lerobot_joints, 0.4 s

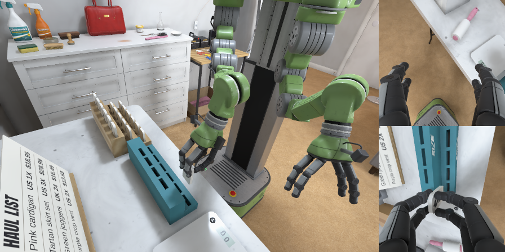R joints -44 47 28 31 18 -111 -97, 608 210 155, 39 -4 -92, -92 10 -39, 3, tips 18 -25 148, 18 -6 134, -18 -7 134, -18 -27 148. L joints 41 -25 75 84 132 132 -130, 421 490 187, 37 31 -88, 74 -67 8, 126, tips 18 74 147, 18 -74 147, -18 -74 147, -18 74 147. Torso joints 616. Base. Camera 895 496 611, -54 -59 -60, -77 64 6
{"right_j1.pos": -44.1, "right_j2.pos": 46.9, "right_j3.pos": 28.1, "right_j4.pos": 31.1, "right_j5.pos": 18.5, "right_j6.pos": -110.6, "right_j7.pos": -96.6, "right_grip.pos": 2, "right_thumb_x.pos": 18.4, "right_thumb_y.pos": -24.7, "right_thumb_z.pos": 147.8, "right_index_x.pos": 18.4, "right_index_y.pos": -5.9, "right_index_z.pos": 134.2, "right_middle_x.pos": -18.4, "right_middle_y.pos": -7.0, "right_middle_z.pos": 133.9, "right_ring_x.pos": -18.4, "right_ring_y.pos": -26.7, "right_ring_z.pos": 147.5, "left_j1.pos": 40.8, "left_j2.pos": -25.3, "left_j3.pos": 74.6, "left_j4.pos": 83.8, "left_j5.pos": 132.3, "left_j6.pos": 131.7, "left_j7.pos": -129.6, "left_grip.pos": 100, "left_thumb_x.pos": 18.4, "left_thumb_y.pos": 74.0, "left_thumb_z.pos": 146.6, "left_index_x.pos": 18.4, "left_index_y.pos": -74.1, "left_index_z.pos": 146.5, "left_middle_x.pos": -18.4, "left_middle_y.pos": -74.1, "left_middle_z.pos": 146.5, "left_ring_x.pos": -18.4, "left_ring_y.pos": 74.1, "left_ring_z.pos": 146.5, "t1.pos": 615.6, "forward.pos": 0.0, "left.pos": 0.0, "turn_left.pos": 0.0}

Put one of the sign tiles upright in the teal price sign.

{"right_j1.pos": -44.6, "right_j2.pos": 52.6, "right_j3.pos": 21.8, "right_j4.pos": 27.7, "right_j5.pos": 15.4, "right_j6.pos": -104.8, "right_j7.pos": -98.1, "right_grip.pos": 0, "right_thumb_x.pos": 18.4, "right_thumb_y.pos": -18.0, "right_thumb_z.pos": 146.0, "right_index_x.pos": 18.4, "right_index_y.pos": -9.5, "right_index_z.pos": 132.0, "right_middle_x.pos": -18.4, "right_middle_y.pos": -10.1, "right_middle_z.pos": 132.0, "right_ring_x.pos": -18.4, "right_ring_y.pos": -23.6, "right_ring_z.pos": 146.7, "left_j1.pos": 40.8, "left_j2.pos": -25.4, "left_j3.pos": 74.6, "left_j4.pos": 83.8, "left_j5.pos": 132.2, "left_j6.pos": 131.7, "left_j7.pos": -129.6, "left_grip.pos": 100, "left_thumb_x.pos": 18.4, "left_thumb_y.pos": 74.0, "left_thumb_z.pos": 146.6, "left_index_x.pos": 18.4, "left_index_y.pos": -74.1, "left_index_z.pos": 146.5, "left_middle_x.pos": -18.4, "left_middle_y.pos": -74.1, "left_middle_z.pos": 146.5, "left_ring_x.pos": -18.4, "left_ring_y.pos": 74.1, "left_ring_z.pos": 146.5, "t1.pos": 615.6, "forward.pos": 0.0, "left.pos": 0.1, "turn_left.pos": 0.0}
